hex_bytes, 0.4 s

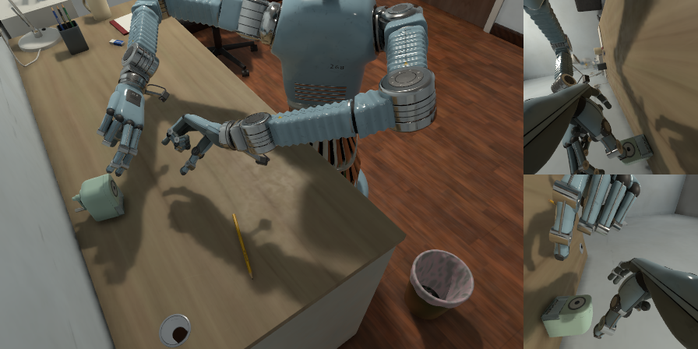R -373 580 563, -62 65 -43, 38 -23 -90, 108, tips 16 26 126, 26 152 127, 7 152 127, -10 63 71, -21 61 63. L -248 626 599, -73 51 -46, 53 -1 -85, 61, tips 16 -31 127, 16 -147 127, 7 -69 81, -9 -63 72, -20 -60 63. Camera 1487, -5 77 64, 100 6 0

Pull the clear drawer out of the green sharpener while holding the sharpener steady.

8987C38827F27F280B0008008008008008008008008008008008008008008008008B87F68637F57F080D700800800800800800800800800800800800800800800800
